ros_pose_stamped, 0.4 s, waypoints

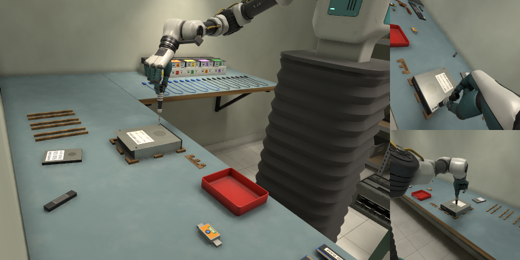R 416 -394 967, 7 6 -100, 93 37 8, 3, tips 18 34 124, 15 62 125, 7 44 66, -9 41 58, -20 39 54. Base. Camera 978 338 1226, -66 -64 -40, -72 68 9
pose: {position: {x: 0.4158, y: -0.3942, z: 0.9672}, orientation: {x: 0.562, y: 0.826, z: 0.042, w: 0.011}}
gripper: {position: 0.0034}
thumb: {thumb_x: 0.0177, thumb_y: 0.0344, thumb_z: 0.1241}
index: {index_x: 0.0153, index_y: 0.0616, index_z: 0.1254}
middle: {middle_x: 0.0069, middle_y: 0.0440, middle_z: 0.0658}
ring: {ring_x: -0.0094, ring_y: 0.0406, ring_z: 0.0583}
little: {little_x: -0.0203, little_y: 0.0386, little_z: 0.0539}
base: {forward: 0.0000, left: 0.0000, turn_left: 0.000}

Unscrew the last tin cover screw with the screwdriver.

pose: {position: {x: 0.4130, y: -0.3933, z: 0.9686}, orientation: {x: 0.771, y: 0.635, z: 0.041, w: 0.024}}
gripper: {position: 0.0000}
thumb: {thumb_x: 0.0180, thumb_y: 0.0447, thumb_z: 0.1210}
index: {index_x: 0.0170, index_y: 0.0497, index_z: 0.1217}
middle: {middle_x: 0.0068, middle_y: 0.0440, middle_z: 0.0656}
ring: {ring_x: -0.0096, ring_y: 0.0408, ring_z: 0.0579}
little: {little_x: -0.0198, little_y: 0.0388, little_z: 0.0536}
base: {forward: 0.0000, left: -0.0002, turn_left: 0.000}
